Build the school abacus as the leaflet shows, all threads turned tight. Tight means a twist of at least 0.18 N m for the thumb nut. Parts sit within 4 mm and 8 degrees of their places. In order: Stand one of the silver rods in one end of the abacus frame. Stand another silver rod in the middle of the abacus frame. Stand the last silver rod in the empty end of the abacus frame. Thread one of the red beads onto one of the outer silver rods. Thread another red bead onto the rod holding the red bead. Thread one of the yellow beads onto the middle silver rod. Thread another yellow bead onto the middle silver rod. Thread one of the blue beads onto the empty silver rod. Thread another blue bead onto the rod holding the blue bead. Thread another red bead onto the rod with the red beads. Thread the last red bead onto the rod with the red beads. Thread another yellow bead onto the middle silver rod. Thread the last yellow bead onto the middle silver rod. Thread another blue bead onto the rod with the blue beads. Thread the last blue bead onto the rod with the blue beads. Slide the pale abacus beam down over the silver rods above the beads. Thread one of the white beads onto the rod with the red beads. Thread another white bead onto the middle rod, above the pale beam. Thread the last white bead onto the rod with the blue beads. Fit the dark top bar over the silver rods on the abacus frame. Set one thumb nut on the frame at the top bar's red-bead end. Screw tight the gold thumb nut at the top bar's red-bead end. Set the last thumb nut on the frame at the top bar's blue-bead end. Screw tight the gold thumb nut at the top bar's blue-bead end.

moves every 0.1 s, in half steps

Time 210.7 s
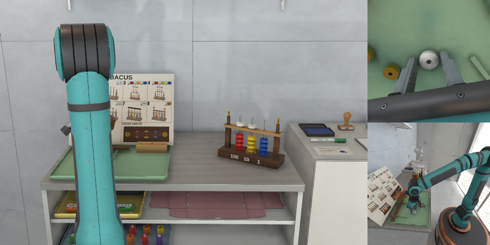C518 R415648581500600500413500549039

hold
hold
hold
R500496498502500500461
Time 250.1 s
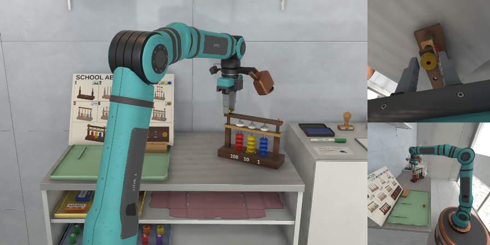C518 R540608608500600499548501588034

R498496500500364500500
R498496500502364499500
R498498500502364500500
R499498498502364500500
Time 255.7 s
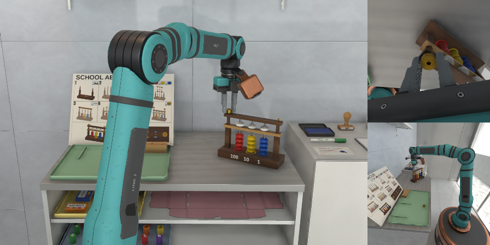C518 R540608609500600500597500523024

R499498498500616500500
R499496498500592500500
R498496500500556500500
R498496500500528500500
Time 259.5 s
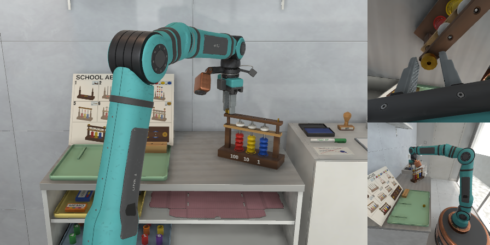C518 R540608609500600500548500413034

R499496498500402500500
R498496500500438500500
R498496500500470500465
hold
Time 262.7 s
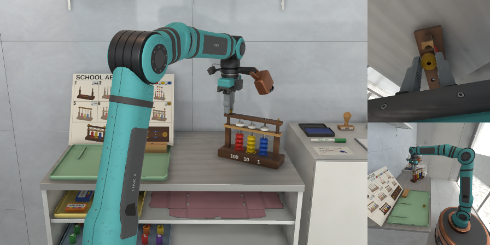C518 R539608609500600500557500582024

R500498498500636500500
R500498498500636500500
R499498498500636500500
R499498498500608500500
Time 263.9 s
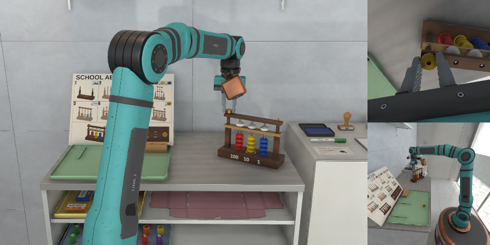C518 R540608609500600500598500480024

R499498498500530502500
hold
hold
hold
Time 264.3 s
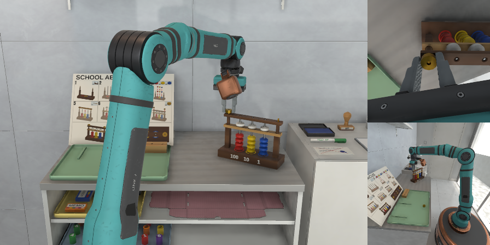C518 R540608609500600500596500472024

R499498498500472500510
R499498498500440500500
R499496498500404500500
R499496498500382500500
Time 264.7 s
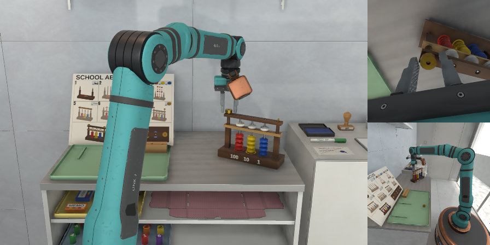C518 R540608608500600500600500509034

R498496500500368500500
R498496500500362500500
R498496500500360500500
R497496497500360498500
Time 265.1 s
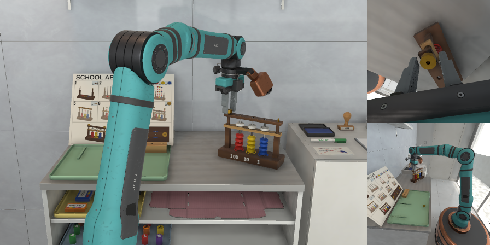C518 R540608609499600499562501578034

R497496497500360498500
R499496498502360500500
R498498500502360500500
R498498500502360500500
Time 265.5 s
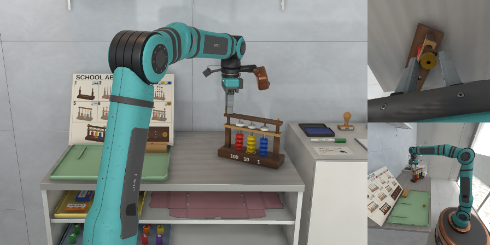C518 R540608609500600500484500599034

R498498500500360500500
R499496498500360500500
R499496498500360500500
R499496498502360500500
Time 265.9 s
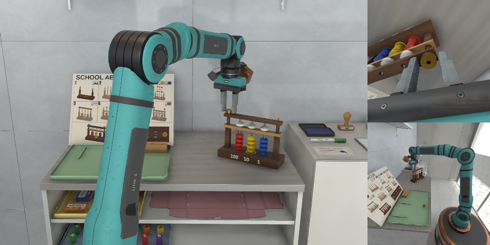C518 R540608609500600499416500554034

R499496498502360500500
R498498500502360500500
R498498500500360500500
R498498500500360500500
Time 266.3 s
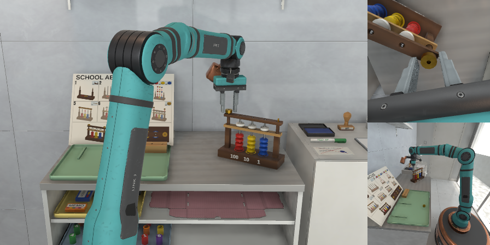C518 R540608609500600500403500474034

R499498498500360500500
R499498498500360500500
R499496498500360500500
R498496500500360500500
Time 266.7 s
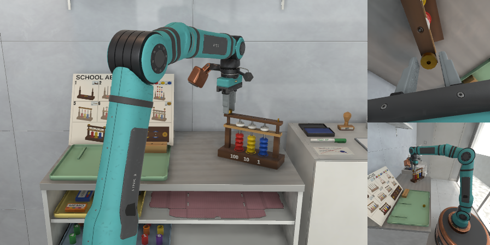C518 R540608608500600501454501411034

R498498500500362502500
R498498500498378500500
R499498498498398500500
R499496498500434500500
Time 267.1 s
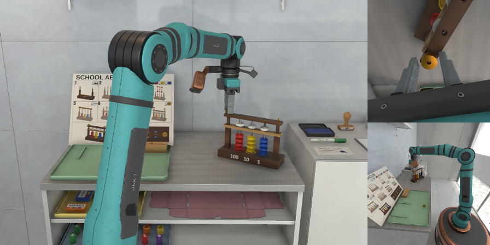C518 R540608609500600500522500402034

R499496498500466500466
hold
hold
hold
R498498500500504500500
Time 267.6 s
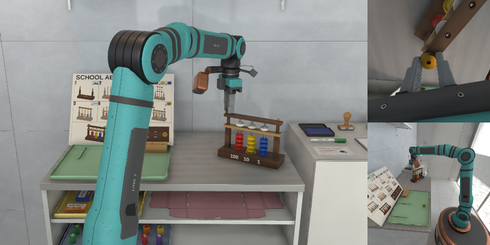C518 R540608608500600500531500405024

R498498500500526500500
R498498500500554500500
R498498500500590500500
R498498500500616500500
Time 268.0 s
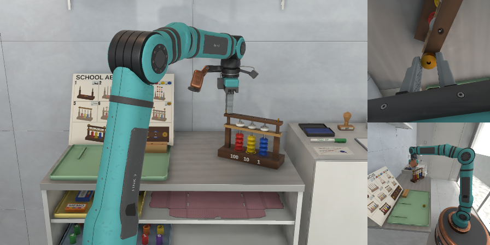C518 R540608608500600500496500400024

R498498500500632500500
R499498498500638500500
R499498498500640500500
R499498498500642500500
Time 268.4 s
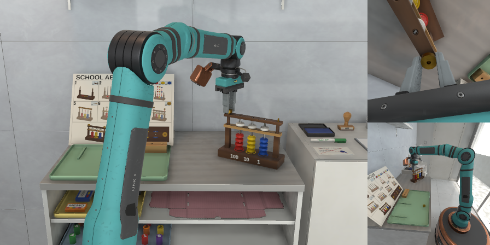C518 R540608608500600500424500435024

R498498500500642500500
R498498500500642500500
R498498500500640500500
R498498500500640500500
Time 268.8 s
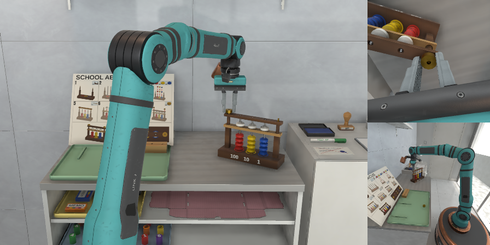C518 R540608609500600500401500513024

R499498498500640500500
R499498498500642500500
R499498498500642500500
R498498500500642498500
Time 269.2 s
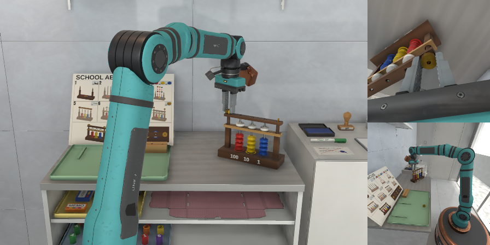C518 R540608608500600500443500582024

R498498500500640498500
R500498500500640498500
R500498500500640500500
R498498500500642500500
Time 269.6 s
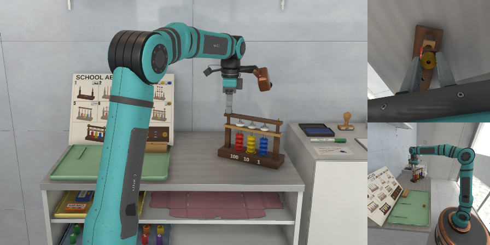C518 R540608608500600500522500598025

R498498500500640500500
R498498500500626500500
R498498500500604500500
R499498498500566500500
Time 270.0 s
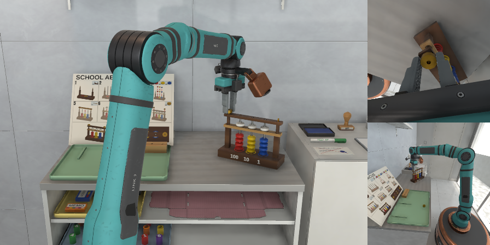C518 R540608608500600500580500560025

R499498498500534500500
hold
hold
hold
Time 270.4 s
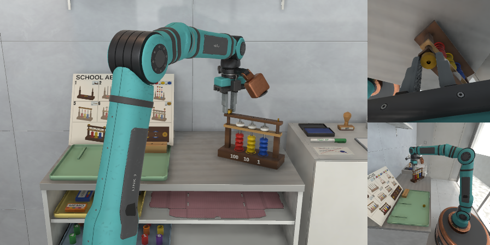C518 R540608608500600500585500553024

R498498500500522500500
R498498500500544500500
R498498500500560500500
R498498500500562500500
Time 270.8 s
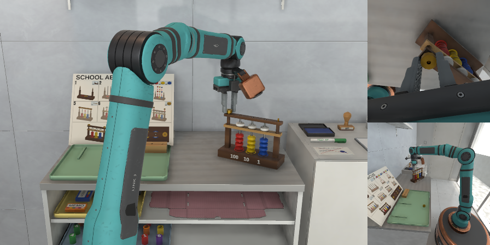C518 R540608609500600500595500532025

R499498498500546500500
hold
hold
hold
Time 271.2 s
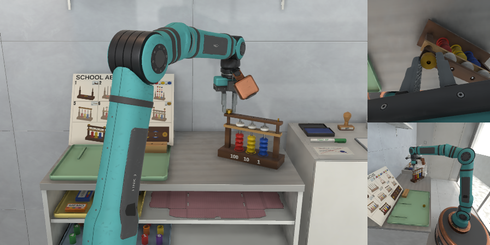C518 R540608608500600500598500518025

hold
R498498500500502500510
R498498500500502500509
hold
hold
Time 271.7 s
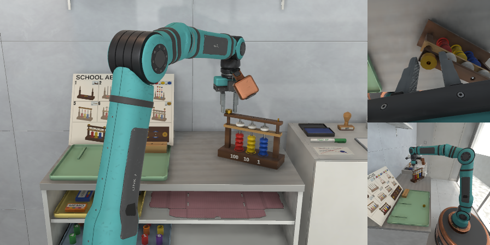C518 R540608609500600500599500517034

R499484498
R499462498
R493442496
R483430492500496500500
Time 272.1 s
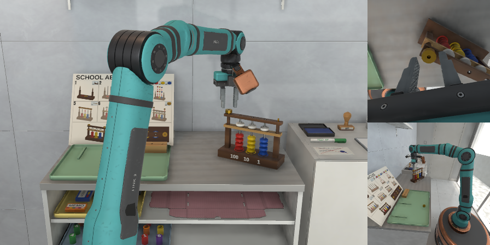C518 R539602608500600500599500517034

R463444483500490500500
R437468472500484500500
R408500461500476500500
R390524453500470500500
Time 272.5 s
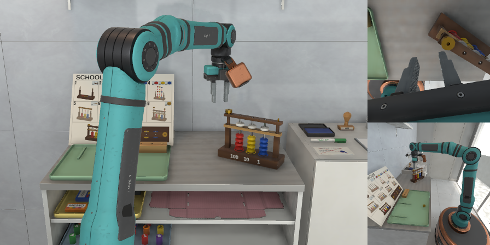C518 R528598604500600500596500527034

R381538449500464500500
R377546446500462500500
R375548445500462500500
R377548446500462500500
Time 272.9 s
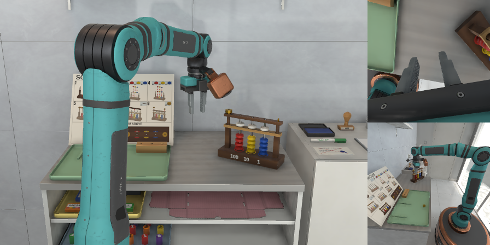C518 R508606595500600500588500547034

R377548446500462500500
R377550446500460502500
R377550446500460502500
R377548446500462502500
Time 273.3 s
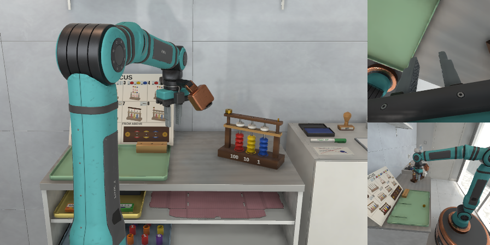C518 R487615586500600500574500567034

R377548446500462500500
R377548446500462500500
R377548446500462500500
R377550446500462502500
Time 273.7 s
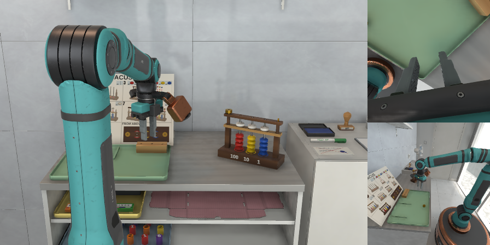C518 R466623577501600500558500582034

R379550446500462502500
R379552446500462502500
R381552447500464502500
R383554447500468502500
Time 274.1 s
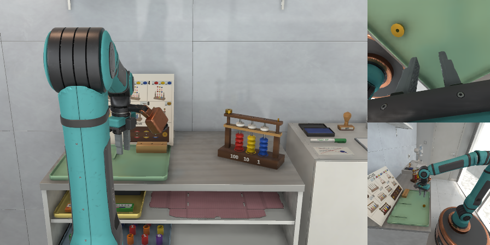C518 R445633568501600500538500592034

R398552455500476502500
R420546464
R448534477500494502500
R474518488
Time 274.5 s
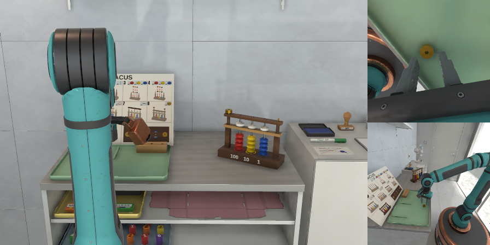C518 R432641562500600500530500595034

hold
R499500498
hold
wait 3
R502498499
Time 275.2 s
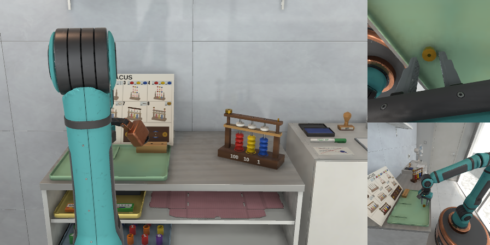C518 R432641562500600499530501595034

hold
R502498499
hold
hold
R500508498
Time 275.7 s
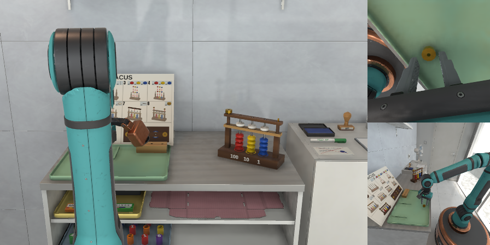C518 R432641562500600499530501595034

R500518498
R500528498
R500530498
R500526498
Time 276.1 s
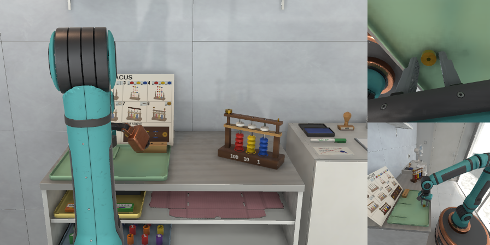C518 R432646562500600499530501595034

R500518498
R500510498
R500504498
hold
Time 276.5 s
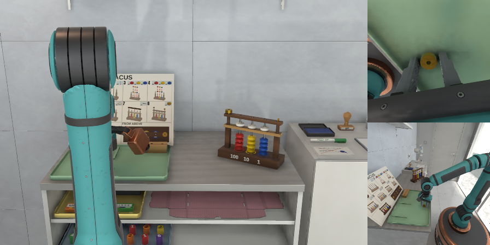C518 R432648562500600499530501595034

R500498498500500500466
R500498498
hold
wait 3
R502478499
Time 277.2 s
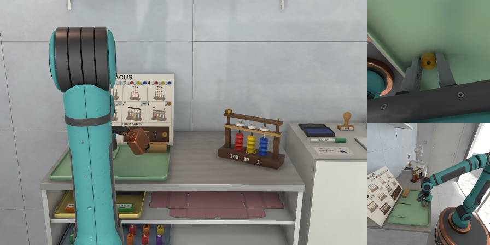C518 R432648562500600499530501595024

R510458500502498500500
R536438505502492500500
R566430510502484500500
R596430513500474498500
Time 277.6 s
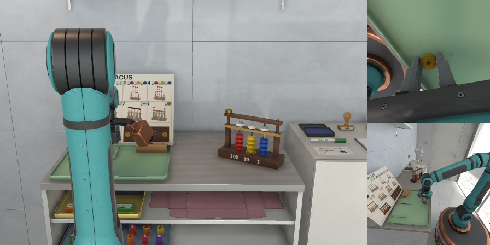C518 R437640563499600500526500597024

R614436515500466498500
R623442517500460498500
R630446517500456498500
R632450517500456498500
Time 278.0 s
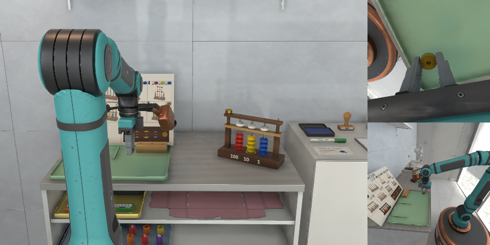C518 R457630566499600500504500600024

R634452518500456498500
R634456518500456498500
R635456520500454498500
R635458520500454498500
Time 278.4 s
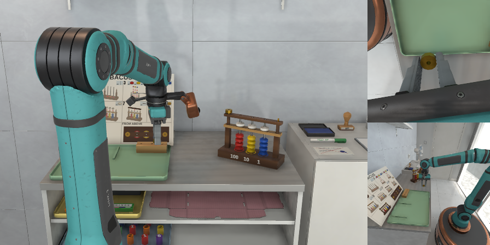C518 R479622569499600500478500598024

R635458518500454498500
R635460518500454498500
R635460518500454498500
R635460518500454498500
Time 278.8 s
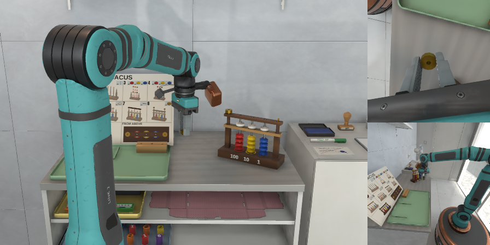C518 R502615573499600500453500588024

R635462520500456498500
R634462518500456498500
R633462520500456498500
R634462518500454498500
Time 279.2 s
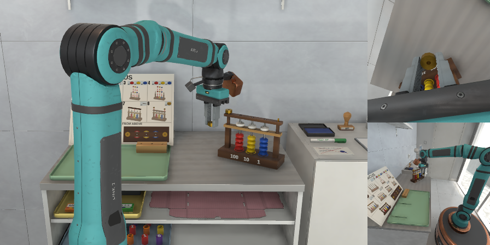C518 R525609576500600500431500572024

R635464518500454500500
R635464518500456500500
R634466518500456500500
R633466520500456498500
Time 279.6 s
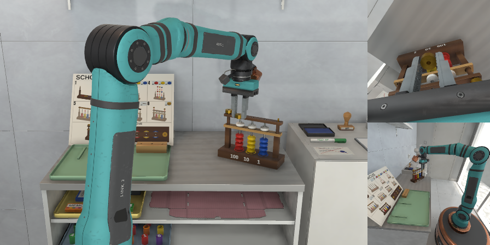C518 R548603580499600500414499552024

R631466519500458498500
R629468519500464498500
R623472517500474498500
R601482514500484498500
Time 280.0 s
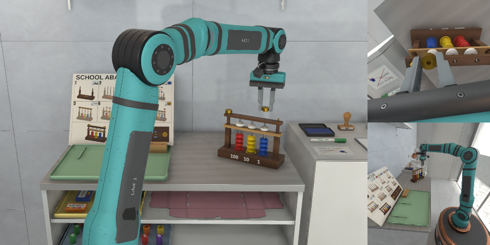C518 R571598583500600500405499531024

R572492509498490500500
R538496505
hold
R502496499500500498500
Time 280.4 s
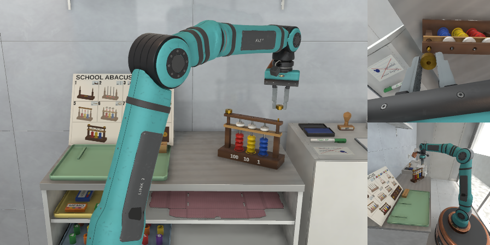C518 R581598585500600499404500527024

hold
hold
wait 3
R496496499
R494496499
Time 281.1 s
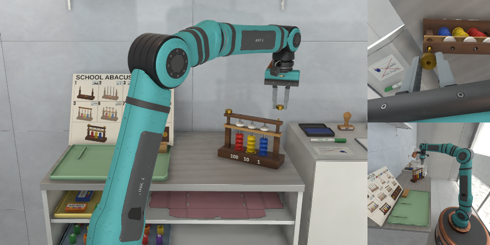C518 R581598585500600500404500527024

hold
hold
hold
R498510500
R496524499
